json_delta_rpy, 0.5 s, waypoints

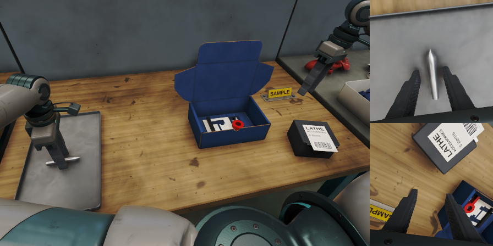R 588 -247 172, 0 20 -98, -44 88 18, 52. L 539 564 18, 0 0 -100, -100 -10 0, 42. Base. Camera 33 315 612, 70 -18 -69, -20 -98 5

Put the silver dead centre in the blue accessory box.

{"right": {"position": {"x": -0.2, "y": 0.1, "z": 0.1}}, "left": {"position": {"x": -0.1, "y": -0.5, "z": -1.7}, "grip": 0.06}}
